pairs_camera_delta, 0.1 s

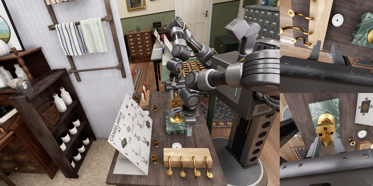R 229 22 959, 15 84 51, -99 11 12, 35. L 248 193 767, 15 85 51, 13 -53 84, 31. Base. Camera 780, -15 -85 -51

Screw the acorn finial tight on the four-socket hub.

R: position x=+0 y=-1 z=+0 rotation rx=-4.9 ry=-27.0 rz=-16.4 | L: position x=+0 y=+0 z=+0 | base forward=+0 left=+0 turn_left=+0.0
